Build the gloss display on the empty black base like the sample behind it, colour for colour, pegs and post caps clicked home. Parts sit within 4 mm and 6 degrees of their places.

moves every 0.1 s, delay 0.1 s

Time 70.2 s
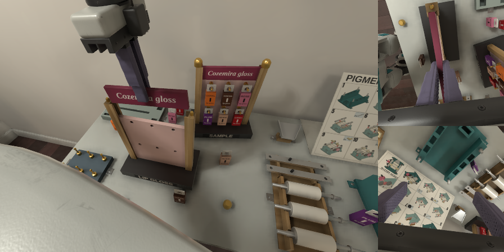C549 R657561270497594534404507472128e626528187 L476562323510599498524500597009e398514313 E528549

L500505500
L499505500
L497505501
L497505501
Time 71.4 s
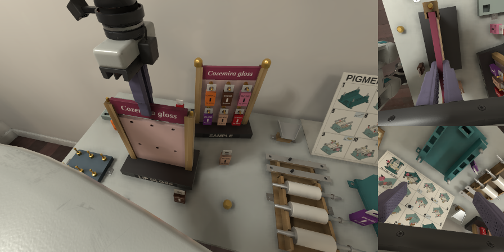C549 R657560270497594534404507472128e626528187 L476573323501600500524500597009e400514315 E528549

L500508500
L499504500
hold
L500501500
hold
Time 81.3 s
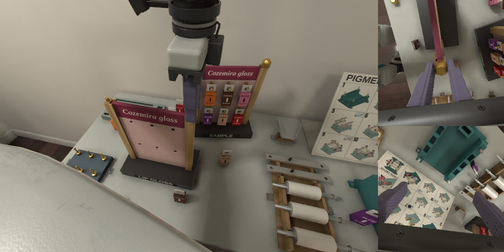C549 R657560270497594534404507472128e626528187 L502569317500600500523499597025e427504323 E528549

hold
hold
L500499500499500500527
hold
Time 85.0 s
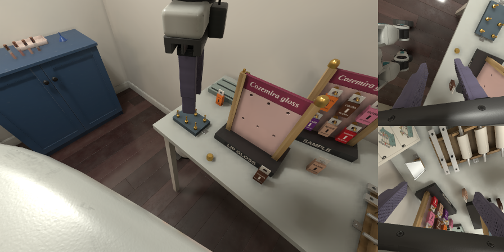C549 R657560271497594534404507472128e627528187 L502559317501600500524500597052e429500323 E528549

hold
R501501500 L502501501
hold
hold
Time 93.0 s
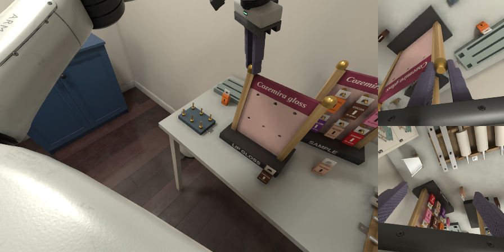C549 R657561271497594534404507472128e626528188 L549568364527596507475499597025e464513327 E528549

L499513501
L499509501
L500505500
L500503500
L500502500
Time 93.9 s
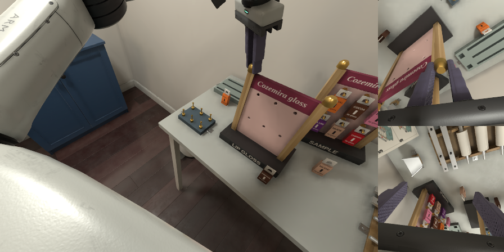C549 R657561270497594534404507472128e626528187 L549567363526596507475500597025e465513326 E528549

R491500508500498500460 L499502500499501500527
R480499517500497501460 Le501496499
R469497527500495501460
R462496533501493502500
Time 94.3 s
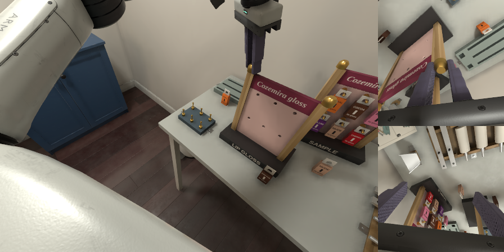C549 R652560274495594534405506470128e626528189 L548568363526596506476500597033e464512326 E528549

R457496537501492502460
R454496538501492502460
R453495539501492502473
R454495539501492502500e496493532 L500498500
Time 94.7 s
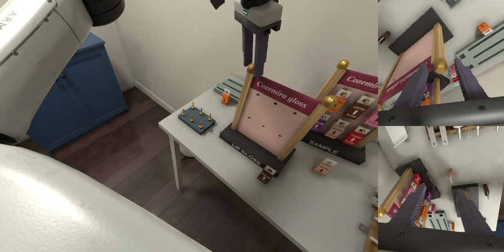C549 R634559290489593534409504459050e627526200 L548568363526596506476500597052e465512325 E528549

R454496539501492502500e493490534 L501489500
R454496539501492502500 L500480500
R455496539501492502500 L497481499
R454496539502492502500 L494488498500501500500
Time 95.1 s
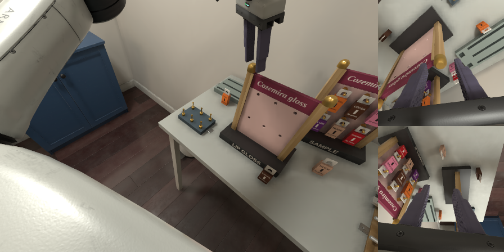C549 R614556307483593533414503448044e624522216 L548563363526596506476501597052e466510324 E528549

R453498538502492502500 L487503496500503500500
R453501537501492502500e482496536 L481518494500505500500
R452507535501493502500e481497534 L475533495500508500500
R452513533501494501500e480502532 L472542497500510500500
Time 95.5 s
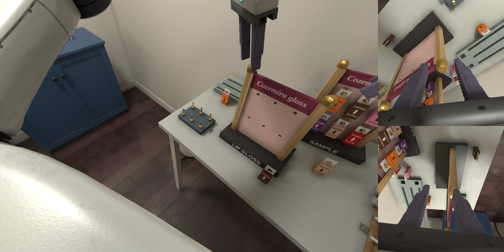C549 R593556324476592532422501438044e617521233 L543564361526596505480500598052e458510326 E528549

R454520529501495501500e481508529 L474549502500511500500
R458525525501495501500e483510524 L478553508500512500500
R468528519501497501500 L483555513500512501500
R479527515501499501500 L486554517500512501500
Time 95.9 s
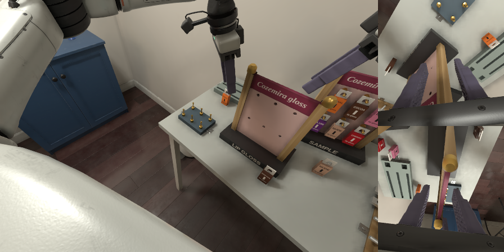C549 R576563336472591530427500432044e608523247 L533582362527596502494500600052e446520331 E528549

R488524510 L487554518500513500500
R493519506 L487554518500512500500
R496510503 L489553517500511500500e509527500
L491551515500510500500
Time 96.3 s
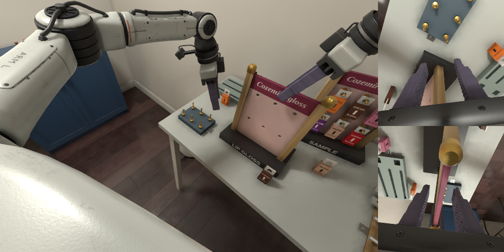C549 R566575342471591530428500431044e605529251 L526609370526597496516500599052e446534332 E528549

L497544510501507500500
L502537503501504500500
L505527500
L504519500
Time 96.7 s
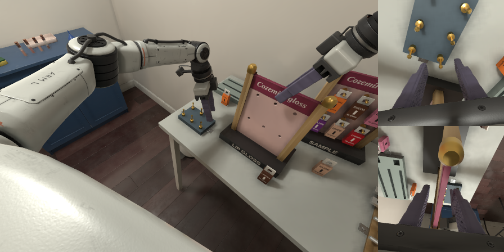C549 R566576343471591530428500431044e605529251 L524629374525597492527501596052e453546331 E528549

L503510500
hold
hold
hold
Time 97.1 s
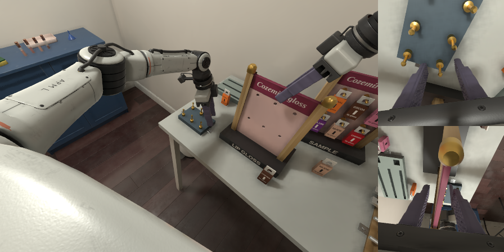C549 R566575343471591530428500431044e605529251 L525634374525597493527500596052e455549330 E528549

L500500500500500500460
L500500500500500500460
L500500500500500500460
hold
L500500500500500500463
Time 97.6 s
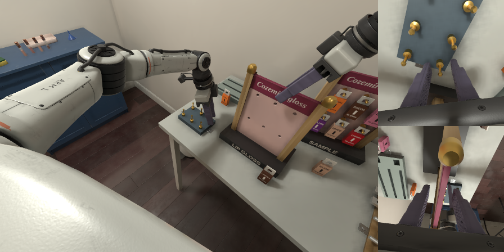C549 R566575343471591530428500431044e605529251 L526634374525597493527500596027e455549331 E528549

hold
hold
hold
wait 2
R500500500500500500460 L501489500
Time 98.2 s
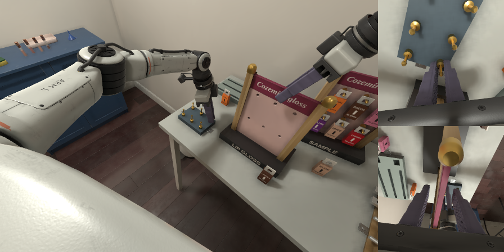C549 R566575343471591530428500431044e605529251 L525634374525597493527500596013e455549331 E528549

R500500500500500500460 L502479498502500498500
R500500500500500500460 L506477491506500494500e472480505
R500500500500500500462 L509480483509500490500e460480503
L513481477512500487500e456486500
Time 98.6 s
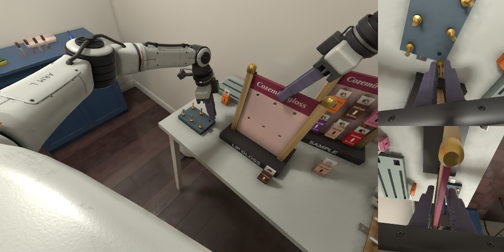C549 R566576343471591530428500431017e605529251 L527628372529596497527495596013e448544332 E528549

L516481472515500485500e458488497
L517480470515500484500e467486497
L518479470514501484500e476490497
L517481471514501485500e481502497
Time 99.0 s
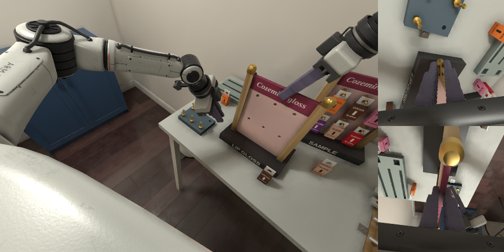C549 R566576343471591530428500431009e605529251 L533619361549586518522468592013e431537331 E528549

Re500503500 L520480472515501484500e483520495
Re500498500 L523479472516501483500e485541493
L525475475517500482500e490550491
L528473477519499481500e499556488
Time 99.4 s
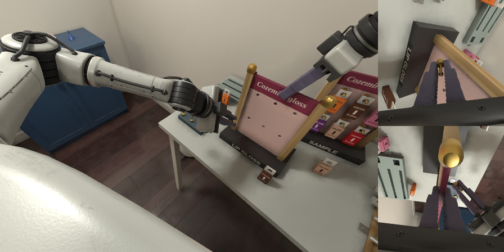C549 R566575343471591530428500431009e605529251 L540611350565569531515448584013e424545329 E528549

L532470477520500479500e509556486
L536467477522500478500e519554484
L539467477522499477500e528552482
L537469479521499478500
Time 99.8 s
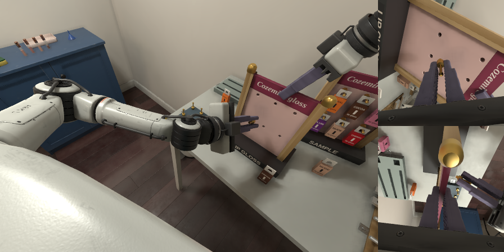C549 R566575343471591530428500431009e605529251 L553599338581536546496425566013e427568324 E528549

L533472480519500481500
L525479484515500486500
L516486488510500491500
L508492494506500495500
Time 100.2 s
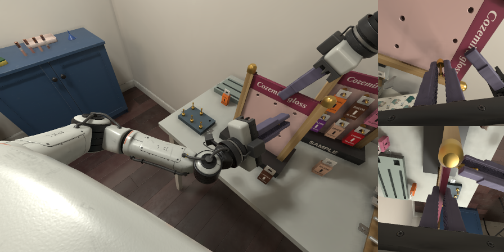C549 R566575343471591530428500431009e605529251 L569585328585493551469414541013e439584316 E528549

L503497498502500498500
hold
hold
L504501505
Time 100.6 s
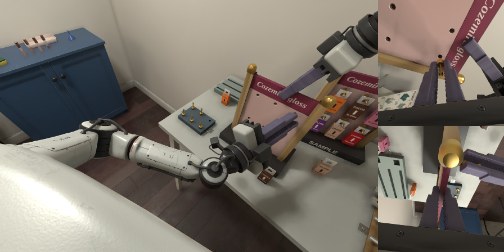C549 R566575343471591530428500431009e605529251 L571583327585487551465414536013e442587314 E528549

L508501508
L509500508e508496504
L508500507
L506500507
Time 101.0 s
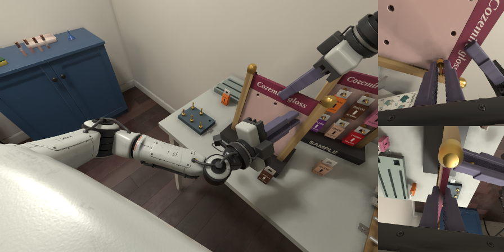C549 R566575343471591531428500431009e605529251 L574583329585487551465414537013e444586315 E528549

L506500508
L506501509
L506501509
L506501509
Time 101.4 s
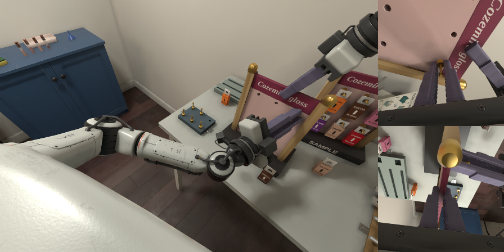C549 R567575343471591531428501431009e605529251 L576583331585487550465414537013e446585315 E528549

L507501510
L507501510
L505501509
L502501506
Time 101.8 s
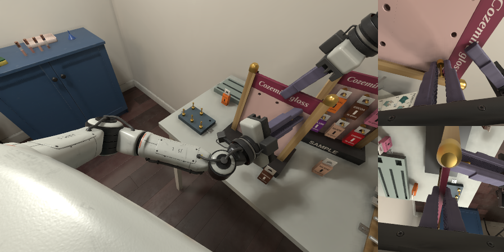C549 R568575344471591531428500431009e605529251 L577583331585487550465414537013e446585315 E528549

L498501502
L496501500
L496501499
hold
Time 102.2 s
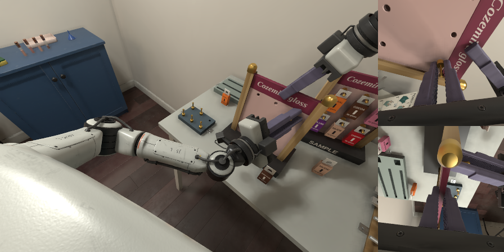C549 R567575343471591531428500430009e605529251 L575583331585487550465414537013e445585315 E528549

L498501500
L499501500
hold
L500501500500500500519
hold
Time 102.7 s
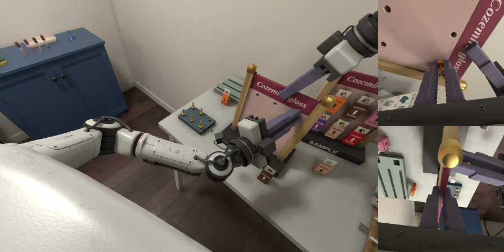C549 R566575343471591530428500431009e605529251 L575583330585487551465414536013e445586315 E528549

hold
hold
hold
hold
hold
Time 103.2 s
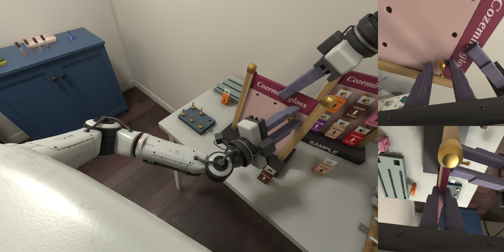C549 R566575343471591530428500431009e605529251 L575583330585487551465414536032e445586315 E528549

hold
L498500499
L489502494
L479504488e482500499
L474506489498500502500
L472510495494500505500
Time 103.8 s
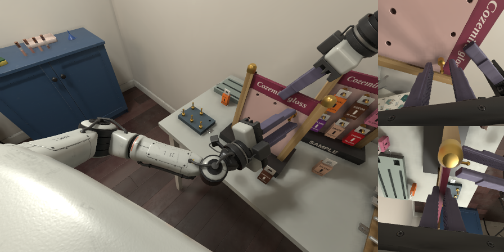C549 R566575343471591530428500431009e605529251 L571584328585487551465414536032e440586314 E528549

L471517509489501510500
L470522521484502514500e466468515
L467526528480502518500e465455519
L464530530477503520500e466447517
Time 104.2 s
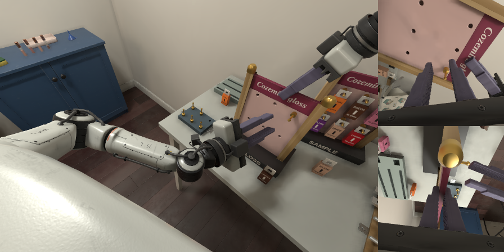C549 R566575343471591530428500431009e605529251 L559589330586503551475415547032e427578318 E528549

L465529527478503519500e472446514
L467526525479502518500
L469523522481501516500
L473518518484501514500
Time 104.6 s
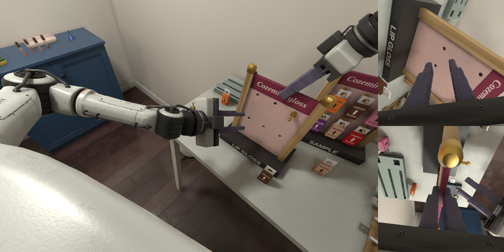C549 R566575343471591530428500431009e605529251 L542603343580546538502434575032e415556324 E528549

L477517515486501512500
Re500499500 L479516514486501511500e507459506
Re500498500 L478515514487501511500e511461505
L479512515488501511500e509476503
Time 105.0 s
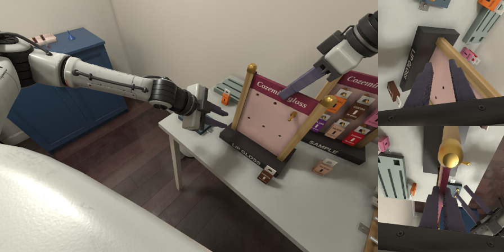C549 R566575343471591530428500431009e605528251 L531610351571567524514453587032e414538326 E528549

L480513513488501511500e505496502
L480513511488501511500e504509502
L478515511488502511500e505511502
L475518514485502512500e514512505
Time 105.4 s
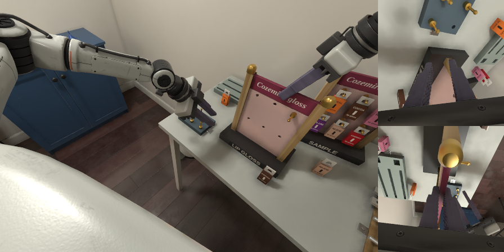C549 R566576343471591530428500431009e605528251 L523616357560579513521469593032e416535327 E528549

L474521516484502514500
L484525511487502511500
L496527505493501506500
L504525501497500503500
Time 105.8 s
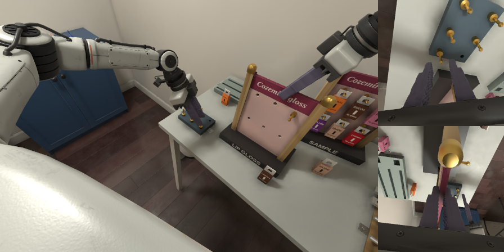C549 R566575343471591530428500431009e605528251 L513625363543590490527497596032e425540330 E528549

L507520499
L505511499
hold
hold
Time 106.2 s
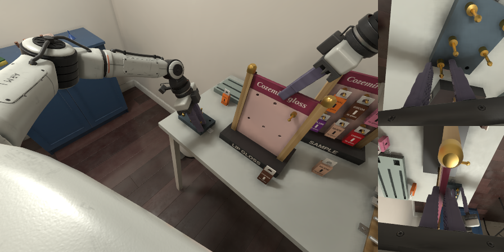C549 R566575343471591530428500431009e605528251 L514634363541590487528501596032e430545331 E528549

L500500501501500500468
hold
hold
hold
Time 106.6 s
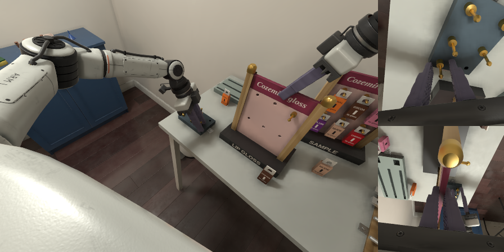C549 R566575343471591530428500431009e605528251 L515634364541591489528500596032e430545331 E528549

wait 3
L500500500
hold
hold
L501490500
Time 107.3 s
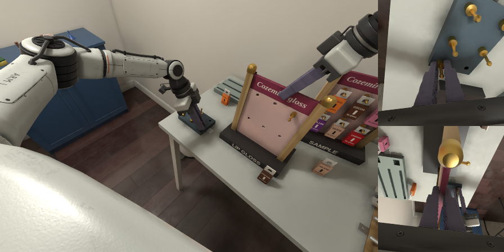C549 R566575343471591530428500431009e605528251 L515634363541591489528500596013e430545331 E528549

L503481499502500499500
L510481495507502496500e490486499
L518488490512504493500
L527491485519505489500
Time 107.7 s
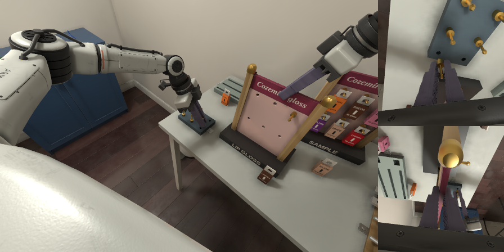C549 R566575343471591530428500431009e605528251 L516629363542590491528496596013e428541330 E528549

L533492483523506487500
L531492482521507487500e499491501
Re500501500 L526493484517506489500e501499500
Re500500500 L524493485515506490500e495519498
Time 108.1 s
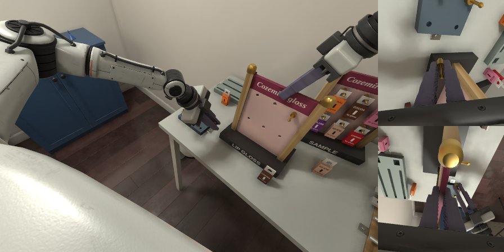C549 R566575343471591530428500431009e605528251 L529624355558580514533461586013e424537330 E528549

L525494485516506490500e490541494
L527492485519505489500e491553490
L529490485521505487500e495555486
L532488483523506486500e500555483
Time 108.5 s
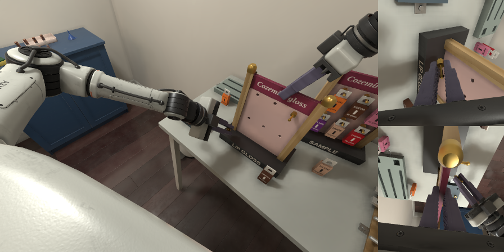C549 R566575343471591530428500431009e605528251 L541621348572565526532437570013e422551328 E528549

L535487479525507485500e506556479
L537486476527508484500
L536486475527508484500
L534487475526507485500
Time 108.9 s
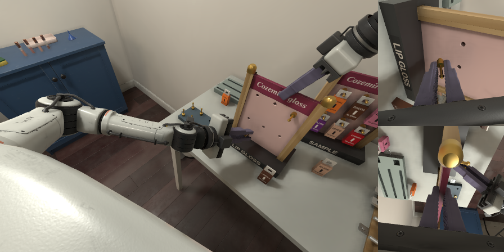C549 R566576343471591530428500431009e605528251 L556616338586536536521411540013e424575319 E528549

L532487475524507486500
L524491480519505489500e515547453
L515496487513503493500e512536457
L507498493e507519474
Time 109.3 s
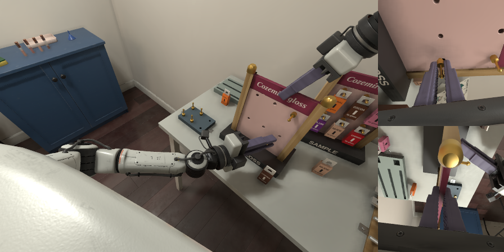C549 R566575343471591530428500431009e605528251 L569610328594505534503400506013e431598301 E528549

L502499497502501499500e502506491
hold
hold
L505500505
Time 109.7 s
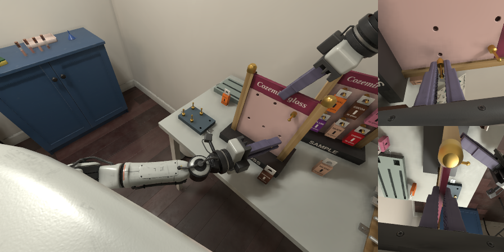C549 R566575343471591530428500431009e605528251 L571610326595500532500400500013e433602294 E528549

L509499508
L509499508
L508499508
L507499508
